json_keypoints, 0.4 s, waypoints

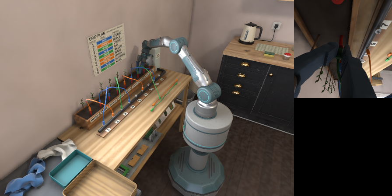R 635 -300 143, 21 43 -88, -85 52 6, 12. Base. Camera 170 1177 1001, 21 -78 -60, -97 -25 -1
{"arm": {"points": [610.2, -352.2, 248.7, 648.6, -308.8, 142.4, 621.4, -292.1, 144.2]}, "base": [0.0, 0.0, 0.000]}

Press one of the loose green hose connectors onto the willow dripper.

{"arm": {"points": [610.1, -351.3, 234.7, 642.8, -304.9, 128.5, 625.8, -294.4, 129.7]}}
